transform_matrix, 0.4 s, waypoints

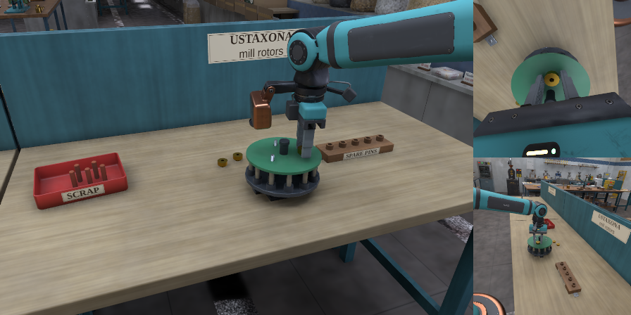R 557 -139 912, 0 -1 -100, -70 71 0, 33. Base. Camera 225 545 1294, 53 -70 -48, -79 -61 0
matrix: -0.713 -0.701 0.000 0.557 -0.701 0.713 -0.006 -0.139 0.004 -0.004 -1.000 0.912; gripper: 0.033
base: 0.000 0.000 0.000

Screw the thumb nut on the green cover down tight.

matrix: 0.278 -0.960 0.004 0.557 -0.960 -0.278 -0.003 -0.138 0.004 -0.003 -1.000 0.912
